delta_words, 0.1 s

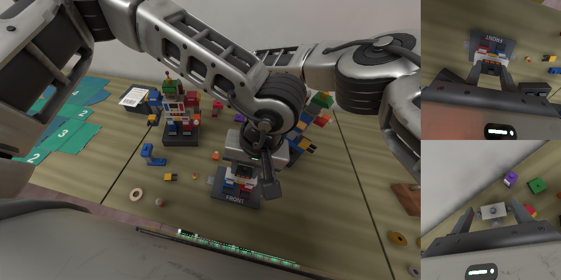R 178 374 524, 39 79 48, 77 0 -63, 79. L 83 332 148, 0 100 1, -97 -1 24, 39. Base. Head 12 54. Camera 456, 0 81 59, 100 0 0

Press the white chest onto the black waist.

R down 3 L left 1 down 1 tipaway 0 close 39 B500500500
